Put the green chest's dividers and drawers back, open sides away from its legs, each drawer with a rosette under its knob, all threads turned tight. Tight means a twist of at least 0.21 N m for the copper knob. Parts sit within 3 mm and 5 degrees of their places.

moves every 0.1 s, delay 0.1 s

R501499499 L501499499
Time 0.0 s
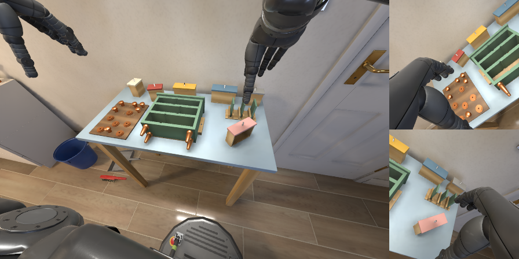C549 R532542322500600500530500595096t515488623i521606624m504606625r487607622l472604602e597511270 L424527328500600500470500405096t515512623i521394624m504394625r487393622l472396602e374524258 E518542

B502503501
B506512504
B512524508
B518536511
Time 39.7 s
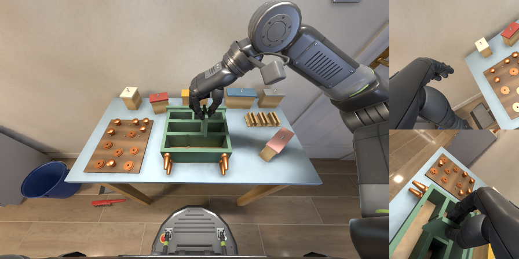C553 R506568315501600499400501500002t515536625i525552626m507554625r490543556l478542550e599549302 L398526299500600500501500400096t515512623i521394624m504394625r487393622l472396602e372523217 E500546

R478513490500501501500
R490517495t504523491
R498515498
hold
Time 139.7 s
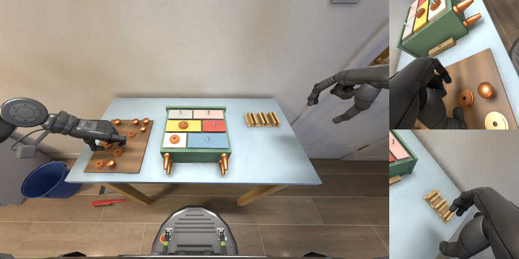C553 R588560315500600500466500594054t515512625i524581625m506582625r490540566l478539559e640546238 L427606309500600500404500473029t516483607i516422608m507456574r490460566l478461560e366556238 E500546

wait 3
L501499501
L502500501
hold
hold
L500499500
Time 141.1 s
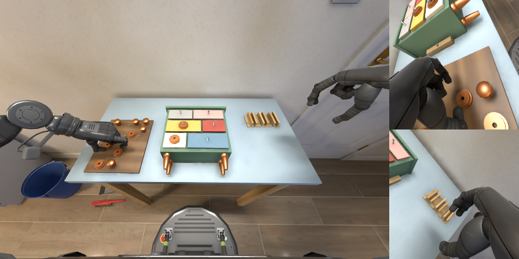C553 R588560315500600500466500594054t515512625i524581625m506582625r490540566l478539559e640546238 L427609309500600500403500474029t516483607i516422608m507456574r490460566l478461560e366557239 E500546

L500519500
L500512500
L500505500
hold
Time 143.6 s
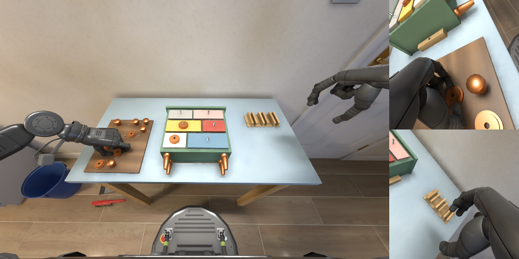C553 R588560315500600500466500594054t515512625i524581625m506582625r490540566l478539559e640546238 L427617309500600500403500474017t517476607i517433608m507456565r490459558l478459553e366558240 E500546

L500496500m500499498r500499499l500499499
L500491500
L500485501
L501480501r500499499l500500499
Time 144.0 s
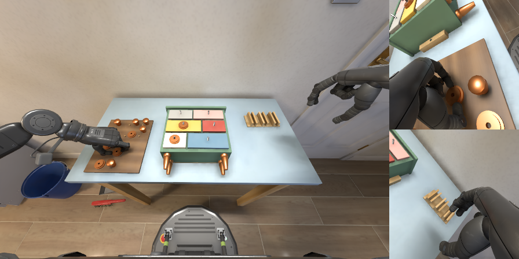C553 R588560315500600500466500594054t515512625i524581625m506582625r490540566l478539559e640546238 L427614309500600500403500474017t517476607i517432608m507455563r490458557l478458552e366558239 E500546

L504468502
L508457504
L515452507e503502517
L522454511e505504527
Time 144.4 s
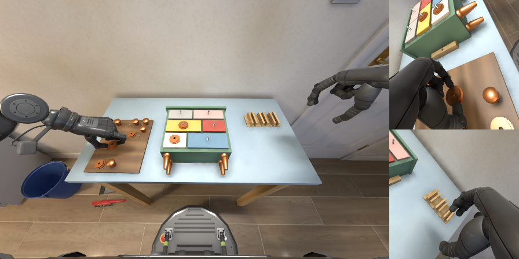C553 R588560315500600500466500594054t515512625i524581625m506582625r490540566l478539559e640546238 L429601311500600500403500474017t517476607i517432608m507455563r490458556l478458551e366557241 E500546

L529458515e510508539
L535462518
L540468520
L545474522
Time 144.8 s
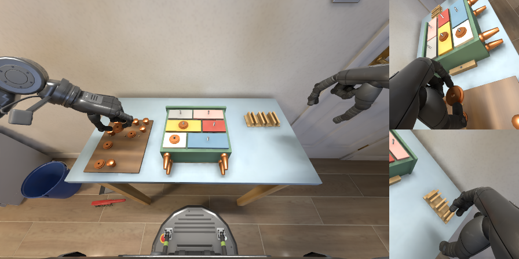C553 R588560315500600500466500594054t515512625i524581625m506582625r490540566l478539559e640546238 L442584317500600500403500474017t517476607i517432608m507455563r490458556l478458551e370560255 E500546

L548480523
L549484524
L550488524e535495546
L550490524
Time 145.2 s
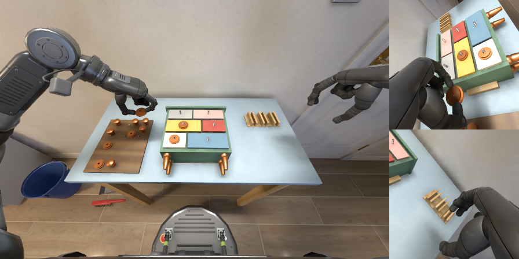C553 R588560315500600500466500594054t515512625i524581625m506582625r490540566l478539559e640546237 L461576327500600499403500474017t517476607i517432608m507455563r490458556l478458551e382562277 E500546

L550493524
L549496524
L541499520
L530502514
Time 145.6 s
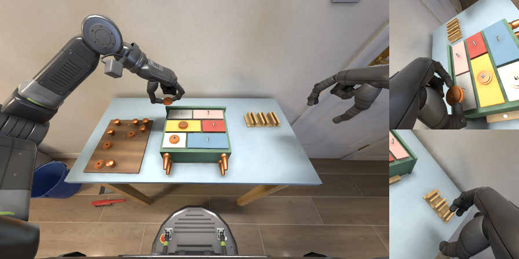C553 R588560315500600500466500594054t515512625i524581625m506582625r490540566l478539559e640546237 L482574337500600499403499474017t517476607i517432608m507455563r490458556l478458551e398559294 E500546

L515507508
L505511502
L499509500
hold
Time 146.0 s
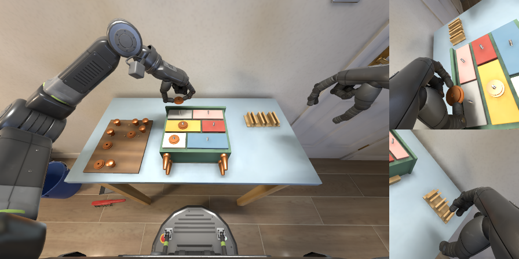C553 R588560315500600500466500594054t515512625i524581625m506582625r490540566l478539559e640546237 L488578340500600500403500474017t517476607i517432608m507455563r490458556l478458551e405560299 E500546

hold
hold
hold
hold
L498499498
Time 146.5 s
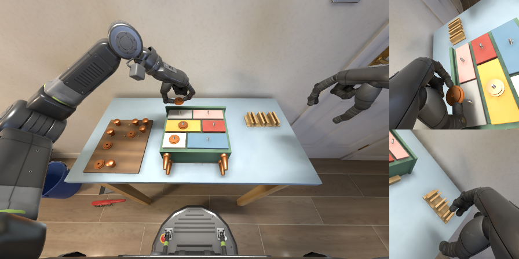C553 R588560315500600500466500594054t515512625i524581625m506582625r490540566l478539559e640546237 L488578340500600500403500474017t517476607i517432608m507455563r490458556l478458551e404561298 E500546

hold
L498499498
hold
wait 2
L499507499
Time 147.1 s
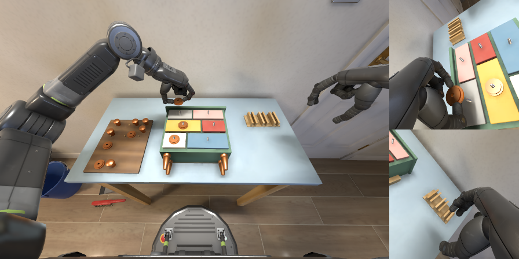C553 R588560315500600500466500594054t515512625i524581625m506582625r490540566l478539559e640546237 L487578340500600500403500474017t517476607i517432608m507455563r490458556l478458551e404561298 E500546

L500516499501500501500
L500521499
L499519499501500501500
L499515499
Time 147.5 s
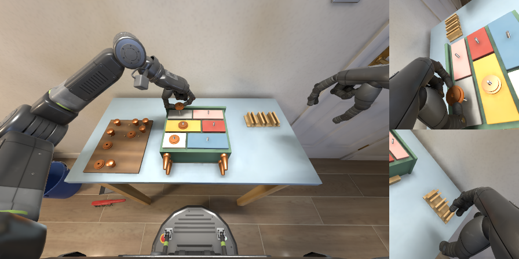C553 R588560315500600500466500594054t515512625i524581625m506582625r490540566l478539559e640546237 L488584340499600501403499474017t517476607i517432608m507455563r490458556l478458551e404564297 E500546

L499510499
L499507498
L499506499
L499503499
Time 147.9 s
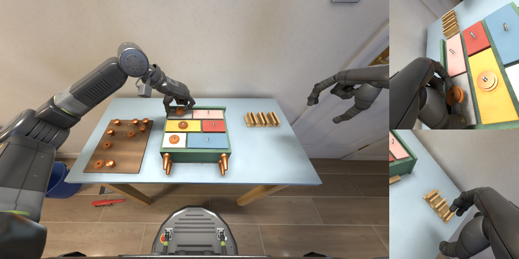C553 R588560315500600500466500594054t515512625i524581625m506582625r490540566l478539559e640546237 L488589340498600501403499474017t517476607i517432608m507455563r490458556l478458551e403566297 E500546

hold
hold
L499500499
L499504499e498498499
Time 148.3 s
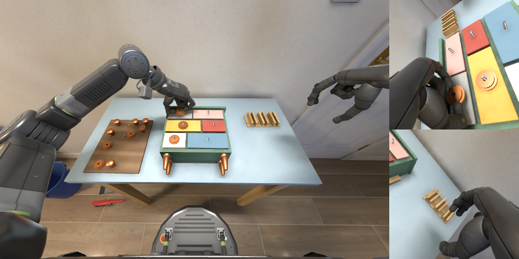C553 R588560315500600500466500594054t515512625i524581625m506582625r490540566l478539559e640546237 L488590340498600501403499474017t518476607i517433608m507455563r490458556l478458551e403567296 E500546

L499507499e497500498
L499506499
L499505499
hold
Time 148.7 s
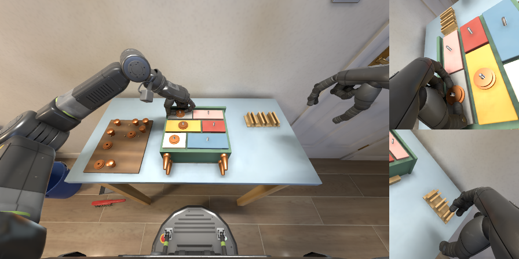C553 R588560315500600500466500594054t515512625i524581625m506582625r490540566l478539559e640546237 L488593340498600501403499474017t518476607i517432608m507455563r490458556l478458551e402567296 E500546

hold
hold
Lt500493497i501507497
Lt499500500i500501500
Lt500501500i500499500
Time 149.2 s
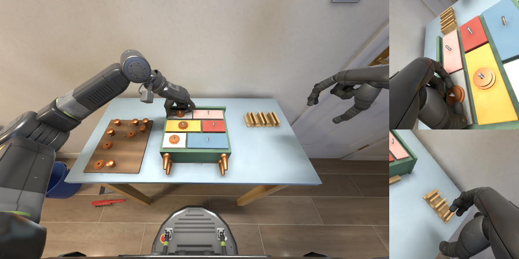C553 R588560315500600500466500594054t515512625i524581625m506582625r490540566l478539559e640546237 L488593340499600501403499474017t518476607i517433608m507455563r490458556l478458551e402568296 E500546

Lt500502500i500498500
Lt500503500i500497500
L498498499t500504500i500497500
L499491499t498507500i499492500m500501505r500500503l501501504
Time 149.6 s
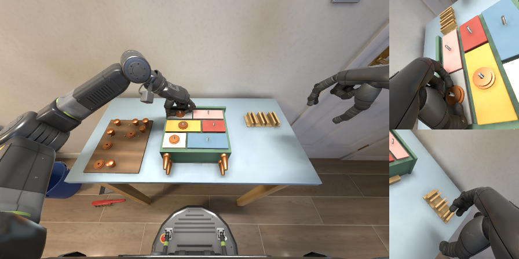C553 R588560315500600500466500594054t515512625i524581625m506582625r490540566l478539559e640546237 L488593340498600501403499474020t518478607i517431608m507455563r490458556l478458551e402568296 E500546

L499484499501499500500t498505500m500502507r500501504l500501503
L497479499501497500500m500502507r500500505l501502506
L493478498500494500500m500500506r500500504l500501503
L486483497500486500500t500499500r500500504l500500503
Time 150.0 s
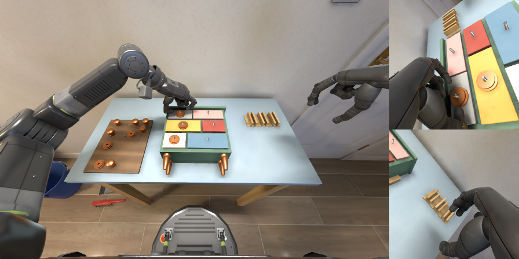C553 R588560315500600500466500594054t515512625i524581625m506582625r490540566l478539559e640546237 L487588340498600502404499472029t516484607i516423608m507457569r490458560l478460555e402565296 E500546

L478489496500476500500m500499503l500500502
L467496494500464500500
L458499492500455499500r500501502l501500501
L453501491500449499500l501500501
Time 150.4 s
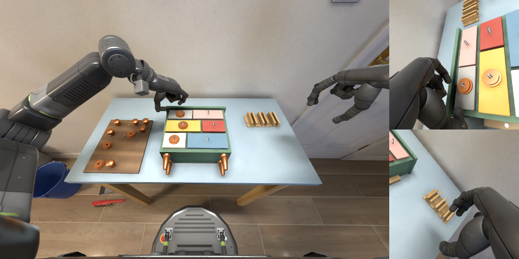C553 R588560315500600500466500594054t515512625i524581625m506582625r490540566l478539559e640546237 L479584339498600501418498443029t516483607i516423608m507456574r490458564l478460558e395562291 E500546

L451502492500446499500
L451504492500445499500r500501501
L451507492500445500500l500500501e488495488
L452512492499447500500
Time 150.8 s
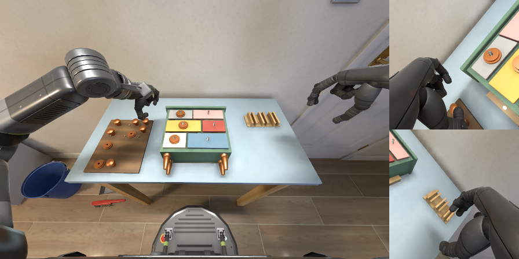C553 R588560315500600500466500594054t515512625i524581625m506582625r490540566l478539559e640546238 L460585335500600500478500402029t516483607i516423608m507456574r490460566l479461559e385561282 E500546

L454515493500449500500
L460520494500455500500e498502497
L468523495500464501500e497494498
L475527496499473501500e496493497
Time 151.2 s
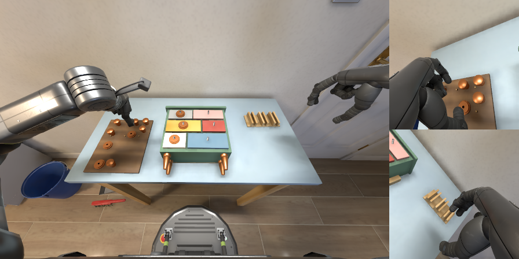C553 R588560315500600500466500594054t515512625i524581625m506582625r490540566l478539559e640546237 L442591332501600501546500411029t516483607i516423608m507456574r490460566l479461560e382561278 E500546

L482529497499481500500e498501497
L490527498500489500500
L496523498
L499513499
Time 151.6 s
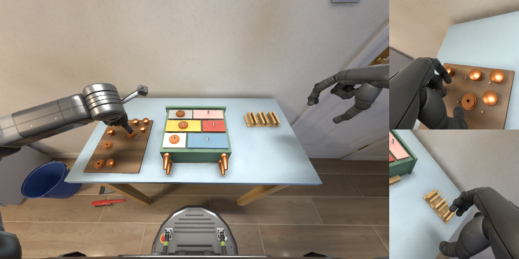C553 R588560315500600500466500594054t515512625i524581625m506582625r490540566l478539559e640546237 L434602331500600500570500429029t516483607i516423608m507456574r490460566l479461560e381560277 E500546

hold
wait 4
L500500500
hold
hold
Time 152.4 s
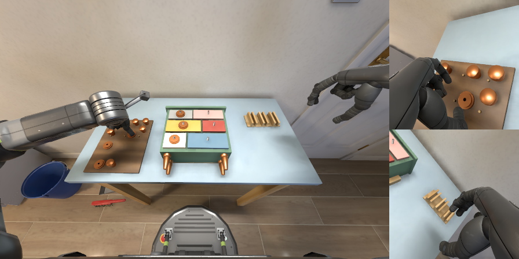C553 R588560315500600500466500594054t515512625i524581625m506582625r490540566l478539559e640546237 L434605331500600500571500429029t516483607i516423608m507456574r490460566l479461560e381562277 E500546

L500499500
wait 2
L500505499499499500500
L500511499
L500518499
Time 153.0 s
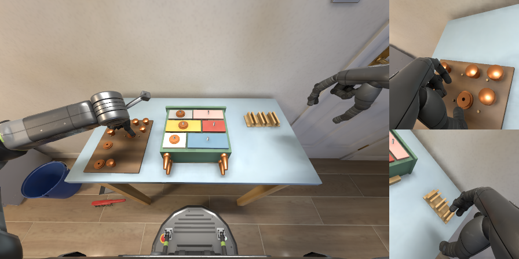C553 R588560315500600500466500594054t515512625i524581625m506582625r490540566l478539559e640546238 L434607331500600500571500430029t516483607i516423608m507456574r490460566l479461560e381562277 E500546

L500521499
L500521499
L499516499
L499509499
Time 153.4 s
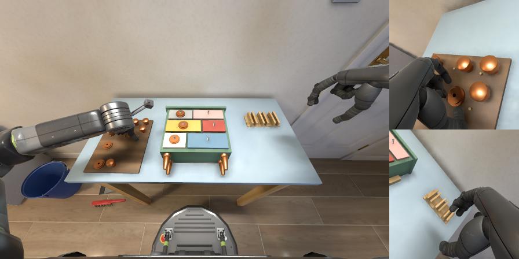C553 R588560315500600500466500594054t515512625i524581625m506582625r490540566l478539559e640546237 L434615331500600499571500430029t516483607i516423608m507456574r490460566l479461560e382566277 E500546

hold
hold
Lt500496499i500503500
Lt500494499i500505500
hold
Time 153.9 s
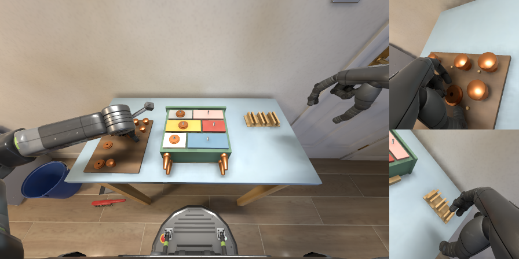C553 R588560315500600500466500594054t515512625i524581625m506582625r490540566l478539559e640546237 L434617331500600500571500430026t516481607i516424608m507456574r490460566l479461560e382567276 E500546

Li501505500
Li501505500
Li501505500
Lt500504500i500505500
